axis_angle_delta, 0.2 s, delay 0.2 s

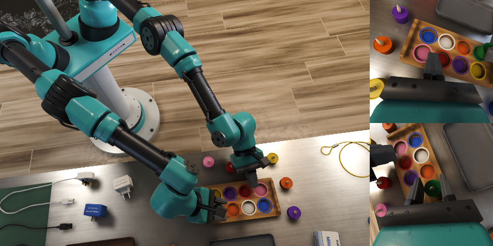R 952 -94 54, 59 44 -67, 60 -80 0, 37. L 972 47 35, 72 -40 -57, -49 -87 0, 0. Camera 977 -192 864, -34 26 -90, 71 70 -7

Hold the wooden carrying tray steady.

right position: 0.0 0.0 -1.2; gripper: 3.1
left position: 0.0 0.0 -0.4; rotation: 0.37 0.89 -0.28 0.3; gripper: 0.0
